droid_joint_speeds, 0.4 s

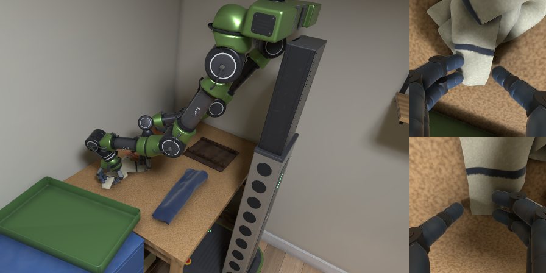R joints -40 27 50 32 -85 65, 463 157 29, 15 0 -99, 84 -53 13, 32, tips 0 -25 146, 12 24 146, -12 24 146. L joints 19 17 66 8 -113 7, 515 344 31, 18 0 -98, -88 -44 -16, 32, tips 0 25 145, 12 -24 146, -12 -24 147. Torso joints 749. Base. Camera -272 1025 939, 37 -77 -52, -86 -50 13

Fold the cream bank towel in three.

[0.07, 0.40, -0.84, 0.15, 0.14, -0.24, 0.75, 0.000, 0.000, 0.000, 0.000, 0.000, 0.000, 0.000, 0.000, 0.000, -0.02, 0.19, -0.39, -0.03, 0.00, 0.04, 0.75, 0.000, 0.000, 0.000, 0.000, 0.000, 0.000, 0.000, 0.000, 0.000, 0.000, 0.000, 0.000, 0.000]
